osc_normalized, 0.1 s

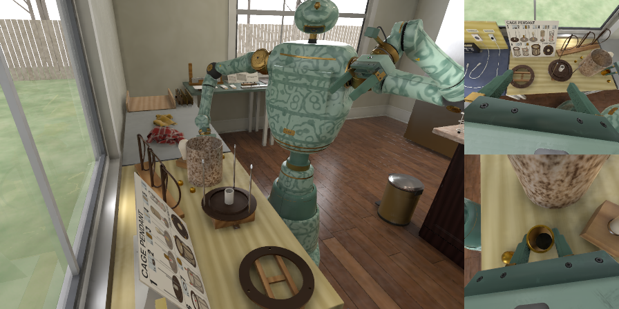R 280 -395 36, 31 54 -79, 87 -50 0, 43. L 415 292 531, 59 -44 -68, -67 -73 -10, 110. Base. Camera 1169 539 698, -68 -58 -45, -66 75 2

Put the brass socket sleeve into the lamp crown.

[-0.003, -0.003, 0.068, 0.000, 0.000, 0.000, 0.40, 0.000, 0.000, 0.000, 0.000, 0.000, 0.000, -1.00, 0.000, 0.000, 0.000]
